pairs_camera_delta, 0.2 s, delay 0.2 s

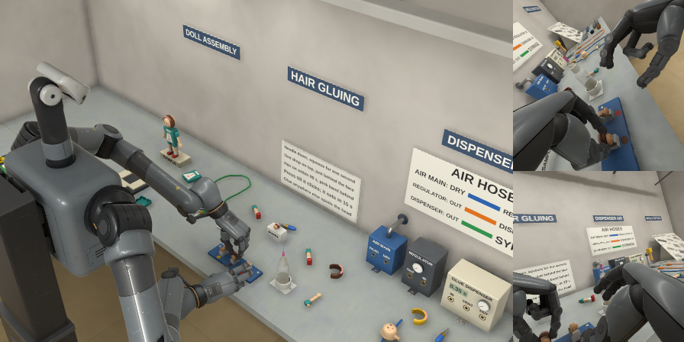R -63 294 1768, 38 -12 92, 88 -27 -39, 57, tips 16 10 124, 27 84 125, 6 84 125, -13 40 66. L -63 252 1883, 5 81 58, -88 -24 40, 4, tips 17 -31 124, 25 -60 125, 6 -44 68, -13 -41 61. Camera 1334, -1 -82 -58

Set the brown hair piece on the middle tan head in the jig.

R: position x=+0 y=+0 z=+0 grip=-1 thumb thumb_x=+0 thumb_y=+0 thumb_z=+0 index index_x=+0 index_y=+0 index_z=+0 middle middle_x=+0 middle_y=+0 middle_z=+0 ring ring_x=+0 ring_y=+0 ring_z=-1 | L: position x=+0 y=+6 z=+4 grip=-4 thumb thumb_x=+1 thumb_y=-5 thumb_z=-1 index index_x=+0 index_y=+6 index_z=-2 middle middle_x=+0 middle_y=+0 middle_z=+0 ring ring_x=+0 ring_y=+0 ring_z=+0
